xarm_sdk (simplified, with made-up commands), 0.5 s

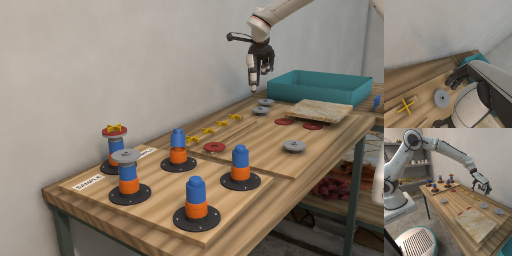R 691 -402 982, 0 2 -100, 34 -94 -1, 95, tips 22 8 177, 34 125 178, 9 124 178, -14 57 94, -30 55 85. Base. Camera 151 1050 1355, 47 -81 -34, -87 -49 -4
arm.set_servo_cartesian([690.9, -402.4, 982.2, -179.2, -0.5, 19.8])
arm.set_gripper_position(593)
arm.move_thumb(21.6, 8.0, 176.7)
arm.move_index(34.1, 124.8, 178.4)
arm.move_middle(9.2, 124.2, 177.8)
arm.move_ring(-13.9, 57.1, 93.8)
arm.move_little(-30.1, 55.1, 84.8)
base.move(0.0, 0.0, 0.0)

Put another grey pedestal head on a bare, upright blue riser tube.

arm.set_servo_cartesian([684.0, -475.4, 913.2, -180.0, -0.4, 12.5])
arm.set_gripper_position(598)
arm.move_thumb(21.7, 8.1, 176.7)
arm.move_index(34.0, 125.0, 178.4)
arm.move_middle(9.1, 124.2, 177.8)
arm.move_ring(-13.9, 57.2, 93.8)
arm.move_little(-29.7, 55.0, 84.8)
